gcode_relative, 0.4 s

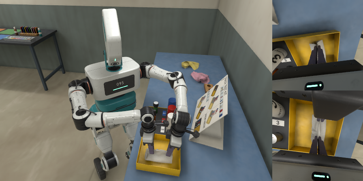R 520 -1 54, 7 9 -99, 77 -64 0, 4. L 577 69 55, -10 -12 -99, 77 -64 0, 4. Base. Camera 1039 -371 888, -72 39 -57, 48 88 -1

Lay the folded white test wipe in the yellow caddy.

T1 G91 G1 X-2.4 Y1.6 Z-10.7 A0.0 B0.0 C0.0 S0.1
T2 G91 G1 X-1.5 Y1.4 Z-10.7 A0.0 B0.0 C0.0 S0.0
